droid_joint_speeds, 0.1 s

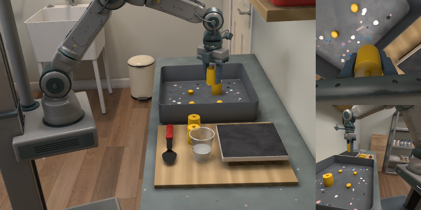R joints 8 35 -14 79 9 68 -53, 618 -162 169, 0 1 -100, 51 -86 0, 45. Torso joints 488. Base. Camera 96 -1356 734, 22 86 -46, 96 -28 -6

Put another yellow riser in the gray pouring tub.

[-0.22, 0.35, 0.07, -0.37, 0.02, 0.01, 0.32, 0.69, 0.000, 0.000, 0.000, 0.00]
